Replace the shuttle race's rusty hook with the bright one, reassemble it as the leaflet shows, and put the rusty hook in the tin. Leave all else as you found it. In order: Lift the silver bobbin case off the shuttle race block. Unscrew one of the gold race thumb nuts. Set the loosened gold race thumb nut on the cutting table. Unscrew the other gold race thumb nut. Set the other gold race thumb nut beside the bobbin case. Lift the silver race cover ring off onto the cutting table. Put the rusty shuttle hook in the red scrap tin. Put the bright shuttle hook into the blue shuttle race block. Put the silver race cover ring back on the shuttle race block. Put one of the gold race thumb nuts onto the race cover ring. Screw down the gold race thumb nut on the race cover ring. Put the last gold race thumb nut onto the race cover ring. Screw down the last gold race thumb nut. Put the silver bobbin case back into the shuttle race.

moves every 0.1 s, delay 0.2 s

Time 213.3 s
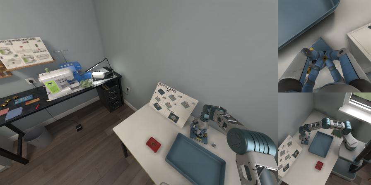C538 R622684354500600500555500584012t500485657i516500657m500516657r484500657e606591289

R500500501500561500500
R500500500501561500500
R500500500501562500500
R501500500500562500500e500498501
R501500501500561500500
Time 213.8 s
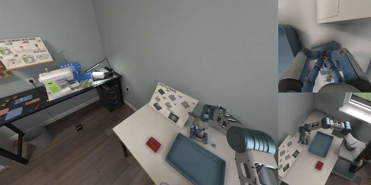C538 R622684354500600500599500487012t500485657i515500657m500516657r484500657e606590289

R501500500500561500500
R501500500500558500500t500508496i486500493m500487493r513500494e500498501
R500500500500537500500t500503499i495500498m500495498r504500498
R500500500500514500500t500499500i501500500m500501500r499500500
Rt500497500i503500500m500503500r497500500
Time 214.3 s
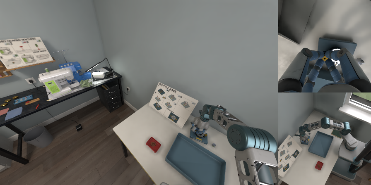C538 R622684354500600500533500406012t500485657i516500657m500516657r484500657e606588290

Rt500495500i505500500m500505500r495500500
Rt500494500i506500500m500506500r494500500
R500500500500500500500m500504500r496500500
Ri502500500m500501500
hold
